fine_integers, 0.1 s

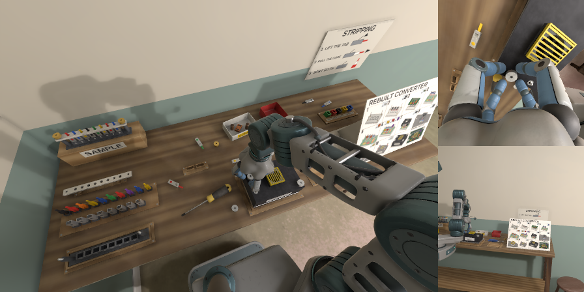R 154 418 107, 0 0 -100, -30 -96 0, 35, tips 0 -27 157, 27 0 157, 0 27 157, -26 0 157. Base. Head 70 58. Camera -36 228 696, 18 50 -85, 94 -34 0
15383,41794,10692,31050,-4697,-3,3540,0,-2732,15700,2678,0,15706,0,2708,15717,-2648,0,15696,0,0,0,12204,10117

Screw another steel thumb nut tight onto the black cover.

15349,41718,10678,31048,-4696,-2,3515,0,-2739,15697,2628,0,15716,0,2676,15734,-2685,0,15710,-7,1,0,12191,10119
